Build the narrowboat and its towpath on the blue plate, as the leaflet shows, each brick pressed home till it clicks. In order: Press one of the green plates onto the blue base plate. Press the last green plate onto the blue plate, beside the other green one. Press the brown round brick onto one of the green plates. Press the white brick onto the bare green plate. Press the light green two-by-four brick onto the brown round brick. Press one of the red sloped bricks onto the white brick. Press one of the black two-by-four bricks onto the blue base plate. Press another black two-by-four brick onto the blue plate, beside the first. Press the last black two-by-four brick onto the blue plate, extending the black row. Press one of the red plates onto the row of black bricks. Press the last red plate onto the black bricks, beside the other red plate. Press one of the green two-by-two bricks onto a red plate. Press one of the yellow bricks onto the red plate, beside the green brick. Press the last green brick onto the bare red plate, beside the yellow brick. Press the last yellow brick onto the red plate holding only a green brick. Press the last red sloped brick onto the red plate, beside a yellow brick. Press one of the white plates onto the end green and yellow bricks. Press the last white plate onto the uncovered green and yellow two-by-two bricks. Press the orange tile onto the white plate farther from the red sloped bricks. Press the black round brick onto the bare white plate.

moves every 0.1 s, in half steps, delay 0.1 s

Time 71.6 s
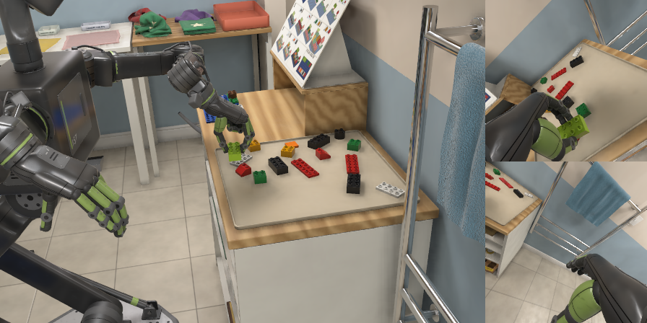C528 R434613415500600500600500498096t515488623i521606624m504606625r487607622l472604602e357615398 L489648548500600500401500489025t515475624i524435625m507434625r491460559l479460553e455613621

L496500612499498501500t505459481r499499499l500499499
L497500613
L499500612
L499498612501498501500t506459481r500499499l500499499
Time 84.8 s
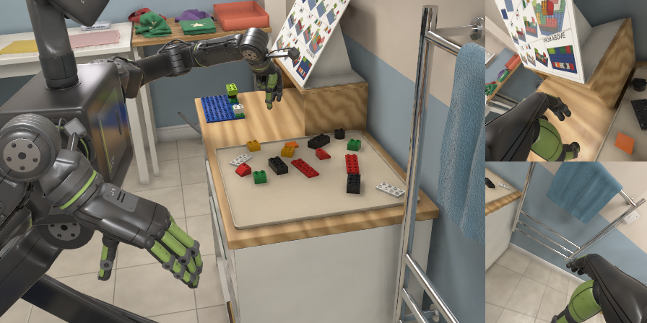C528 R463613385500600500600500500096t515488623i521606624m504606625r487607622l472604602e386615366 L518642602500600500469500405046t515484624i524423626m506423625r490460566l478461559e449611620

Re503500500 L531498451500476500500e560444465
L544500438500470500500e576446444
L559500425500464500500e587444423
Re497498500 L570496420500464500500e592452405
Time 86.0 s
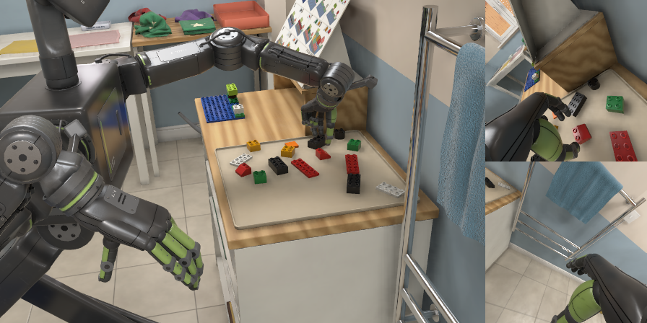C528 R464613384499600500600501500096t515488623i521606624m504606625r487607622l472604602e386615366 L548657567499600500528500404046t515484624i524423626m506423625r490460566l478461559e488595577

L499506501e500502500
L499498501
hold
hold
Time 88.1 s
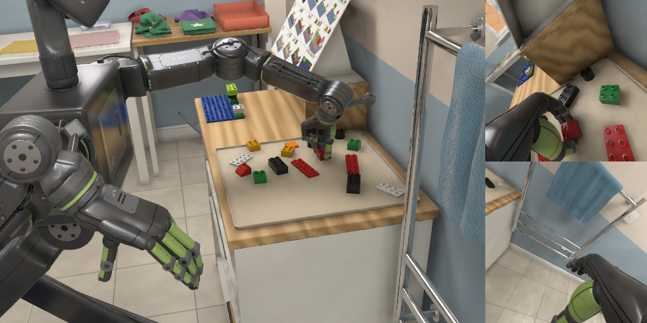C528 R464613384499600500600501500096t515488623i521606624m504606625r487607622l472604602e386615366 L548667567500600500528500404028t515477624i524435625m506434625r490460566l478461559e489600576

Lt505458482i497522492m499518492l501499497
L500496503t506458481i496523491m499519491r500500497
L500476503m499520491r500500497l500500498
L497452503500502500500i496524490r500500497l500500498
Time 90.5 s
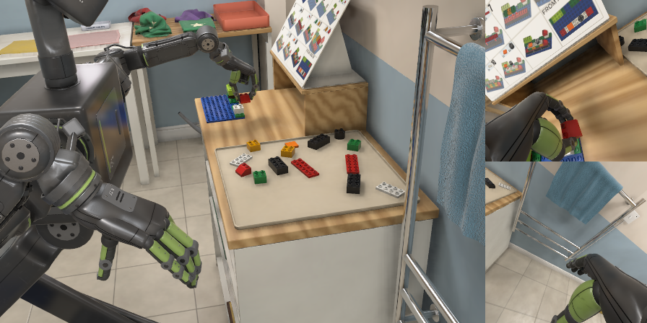C528 R463613385500600500600500500096t515488623i521606624m504606625r487607622l472604602e386614366 L495651644500600501406500466025t515475624i524436626m507434625r490457556l478458551e400615626

L479530551501514499500
L490532525
L498522507e499510499
L500508500501500501500
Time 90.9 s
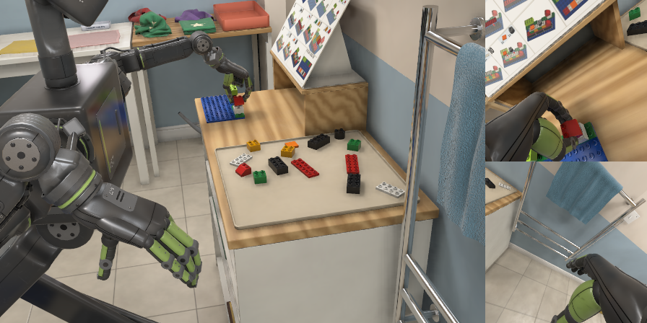C528 R463613385500600500600500500096t515488623i521606624m504606625r487607622l472604602e386614366 L491657654500600501403501475025t517475624i522435626m507435625r490457556l478458551e396616626

hold
hold
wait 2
L503498497t503458481
L506500495
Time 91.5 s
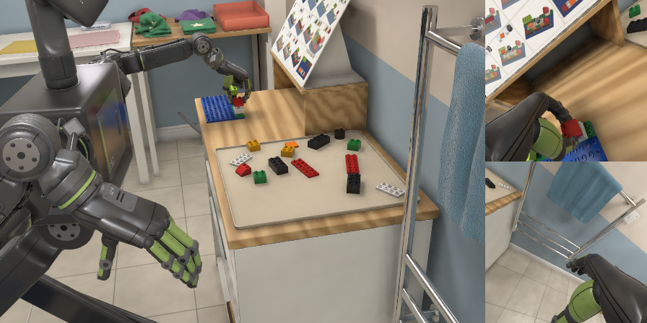C528 R463613385500600500600500500096t515488623i521606624m504606625r487607622l472604602e387615366 L491658654500600501403500475025t517475624i522435626m507435625r490457556l478458551e396617625

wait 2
L501498499
hold
L500500500500502500500
L497502500500506500500
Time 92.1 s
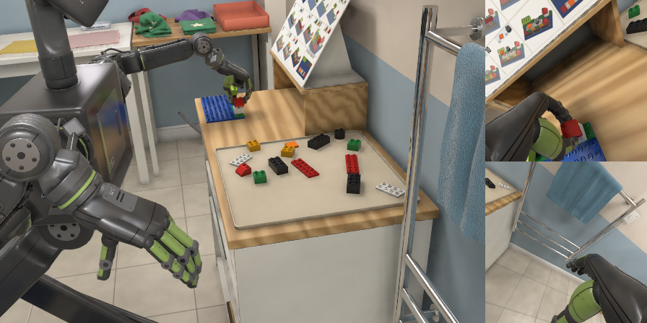C528 R463613385500600500600500500096t515488623i521606624m504606625r487607622l472604602e386615366 L491658654500600501403500475025t516475624i522435626m507435625r490457556l478458551e397617625

L497504503500506500500
L500506506
L503508506
L504506504500500500500
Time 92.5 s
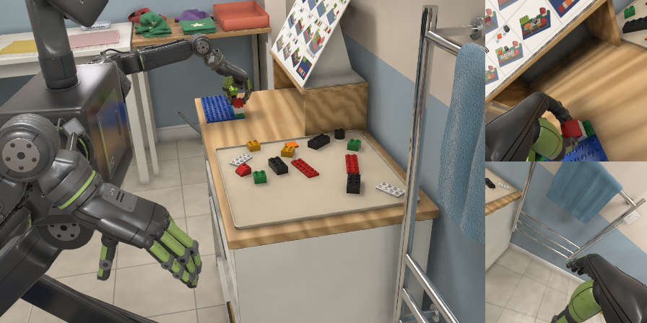C528 R463613385500600500600500500096t515488623i521606624m504606625r487607622l472604602e386615366 L491659654500600501402501478025t516475624i522435626m507435625r490457556l478458551e396618625

hold
L499508501
L496508498t503458481
L497508497
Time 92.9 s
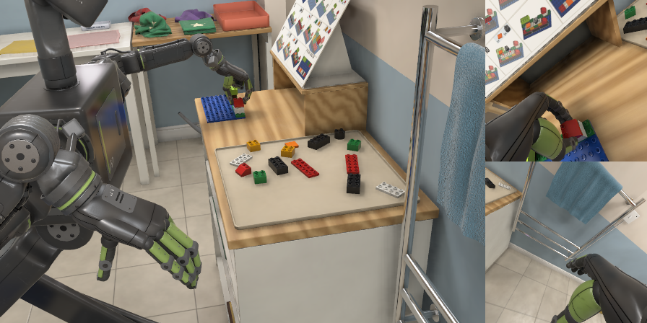C528 R463613384500600500600500500096t515488623i521606624m504606625r487607622l472604602e387615366 L491659655501600501402501478025t516475624i522435626m507435625r490457556l478458551e397617625

L499508496
L502508496
L504510499
L501514501
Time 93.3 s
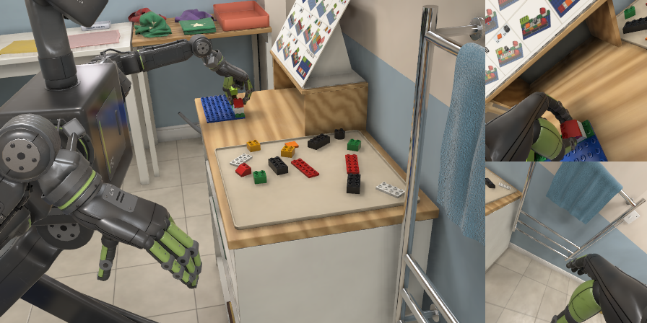C528 R463613385500600500600500500096t515488623i521606624m504606625r487607622l472604602e387615366 L491659654501600501402501478025t514475624i522436626m507434625r490457556l478458551e396618625

L499520501
L499524501
L499526501
hold
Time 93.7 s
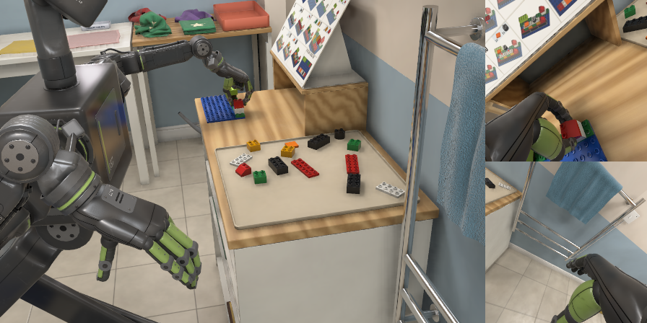C528 R463613384500600500600500500096t515488623i521606624m504606625r487607622l472604602e387615366 L491660654502600502402502478025t513475624i522436626m507435625r490457556l478458551e396617625

L499522501
L499512501
L499504501
hold
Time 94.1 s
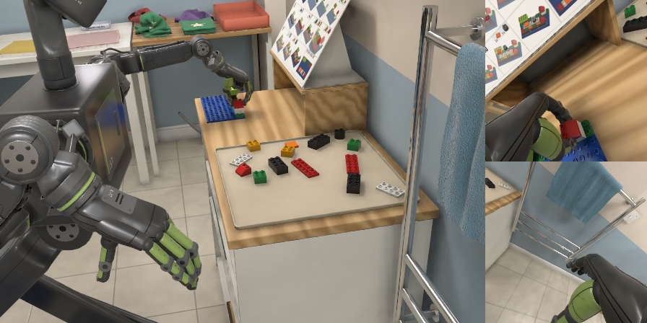C528 R463613384500600500600500500096t515488623i521606624m504606625r487607622l472604602e387614366 L491660654501600502403502478025t513475624i522436626m507435625r490457556l478458551e397617625

hold
hold
hold
L500504500t503473491i500515495m499512495
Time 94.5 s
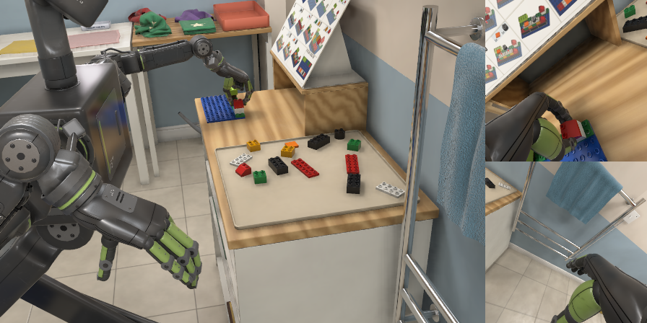C528 R463613384500600500600500500096t515488623i521606624m504606625r487607622l472604602e387615366 L491660654501600501402501478025t513475624i522436626m507435625r490457556l478458551e396617625

L500502500t500495499i500503499m500502499
Lt500502500i499498500m500498500
L500496500t500503500i499496500m500497500
L500474497t500506500i499492500m500493500r500501501l500501501
L505454487t501510500i501488500m500488500r500500503l500500503
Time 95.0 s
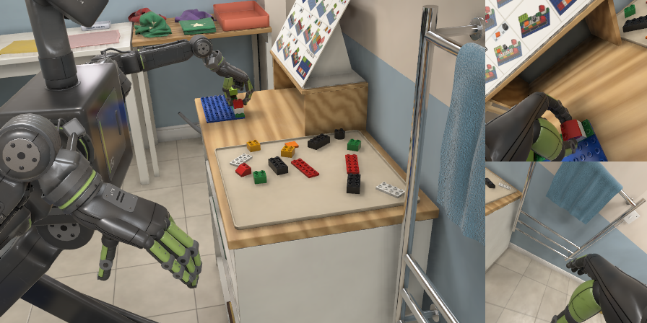C528 R463613385500600500600500500096t515488623i521606624m504606625r487607622l472604602e387615366 L491659654500600501403501478032t514479624i522432626m507431625r490457556l478458551e396617625

L515452454t501506500i501492500m499492500r500501504l500502505e503502500
L522460420t501502500i502496499m499497500r500502507l500501503e503502500
L526476401500498500500t501498500l501502504e504496502
L528492394i501500500r500500503e511492503
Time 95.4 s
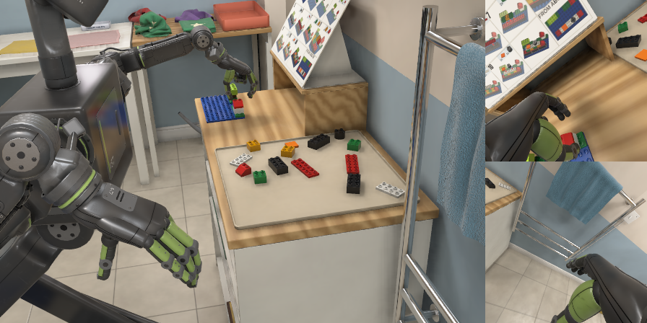C528 R463613385500600500600500500096t515488623i521606624m504606625r487607622l472604602e386615366 L494650643501600502403501477048t515485624i523423625m506422625r490459562l478460556e397617626

L528500391499496501500r500500502l501501503e521490505
L526500392
L528500394499496501500
L528500394r500501501
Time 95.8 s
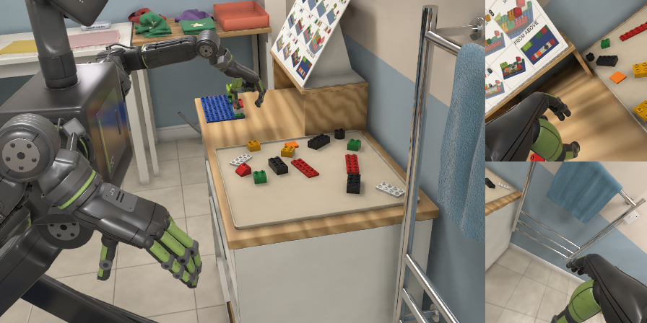C528 R463613385500600500600500500096t515488623i521606624m504606625r487607622l472604602e386614366 L500650617500600501403501475046t515484624i524423625m506423625r490459565l479461559e403613627

L528498394499496501500
L528498394
L528498394500496500500
L528500394500496500500
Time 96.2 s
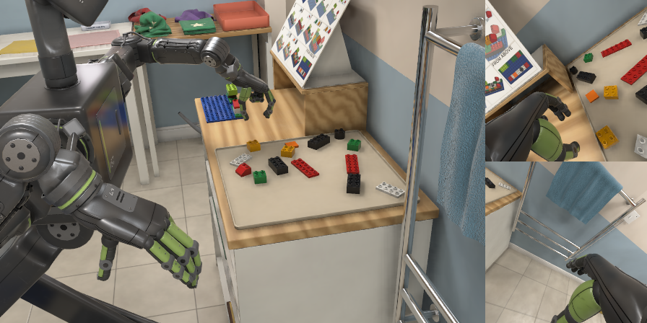C528 R463613385500600500600500500096t515488623i521606624m504606625r487607622l472604602e386614366 L506650594500600501404500472046t515484624i524423625m506423625r490460566l479461559e418604629

L528500394500496500500
L528500394499496501500e607448475
L528500394e611444461
L529504398499496499500e610450449
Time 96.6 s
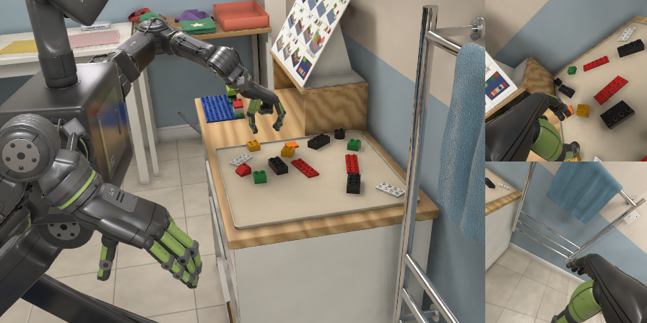C528 R463613384500600500600500500096t515488623i521606624m504606625r487607622l472604602e386614366 L512650570500600500405500470046t515484624i524423625m506423625r490460566l479461559e441592623

L524524408
L519544423500498500500
L512550454
L506544483
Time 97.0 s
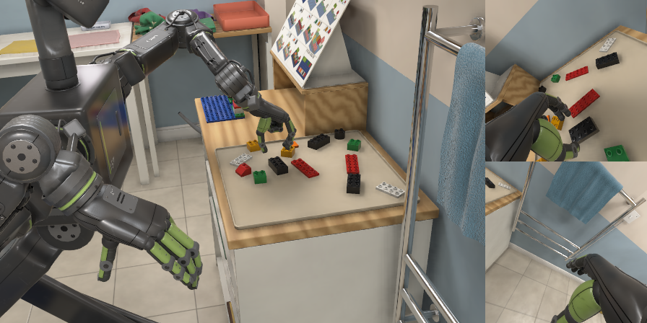C528 R463613384499600500600501500096t515488623i521606624m504606625r487607622l472604602e387615366 L516656555500600501405500469046t515484624i524423625m506423625r490460566l479461559e457589615

L501526499
hold
hold
hold
hold
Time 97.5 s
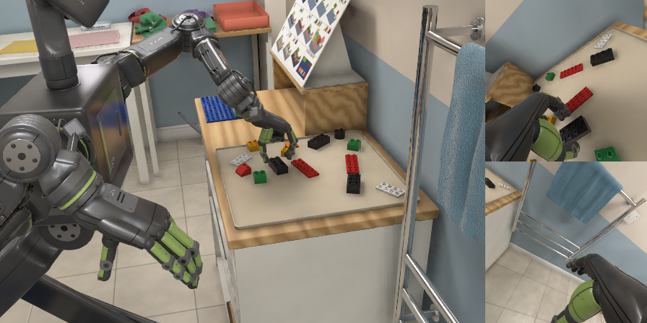C528 R463613384500600500600500500096t515488623i521606624m504606625r487607622l472604602e387615366 L516661554500600500405500468046t515484624i524423625m506423625r490460566l479461559e460591613

hold
L500500503
L498500504
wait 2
L501498501
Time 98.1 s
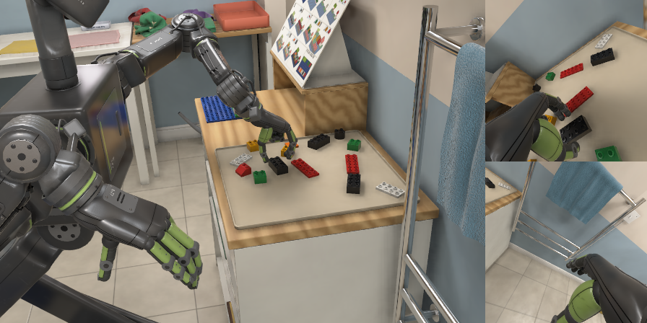C528 R463613384500600500600500500096t515488623i521606624m504606625r487607622l472604602e387615366 L516661554500600500405500469046t515484624i524423625m506423625r490460566l479461559e460591613

hold
L501506501t500495500i500505500m500504500
L503520503
L504524502i500505500m500504500
L504518502t500496500i500505500m500504500
L501510501i500505500m500504500
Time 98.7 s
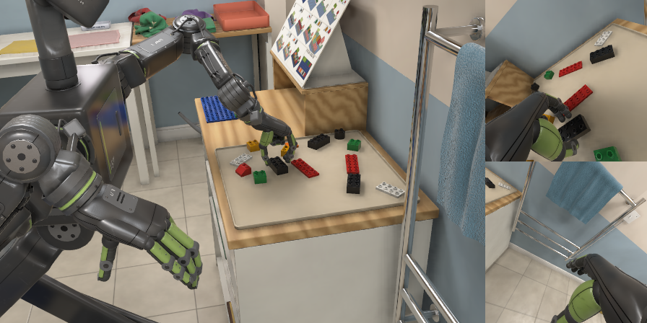C528 R463613384500600500600500500096t515488623i521606624m504606625r487607622l472604602e387615366 L517664554500600500405500468037t515479624i524428625m506427625r490460566l479461559e461593613

Lt500496500i500505500m500504500
Lt500496500i500505500m500504500
Lt500501500i500501500m500504500
Lt500499500i500502499m500499500
